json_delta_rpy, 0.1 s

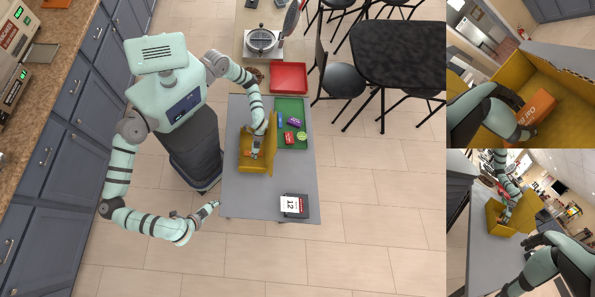R 474 -225 239, 2 18 -98, 9 98 18, 81, tips 13 -10 103, 18 89 104, 3 90 105. L 398 172 37, 0 0 -100, -65 76 0, 31, tips 13 -16 104, 18 -59 105, 4 -59 105. Base. Camera 600 -229 1171, -29 25 -93, 70 71 -3

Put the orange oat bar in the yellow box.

{"left": {"position": {"x": -0.4, "y": 0.4, "z": -5.2}, "grip": 0.20}}
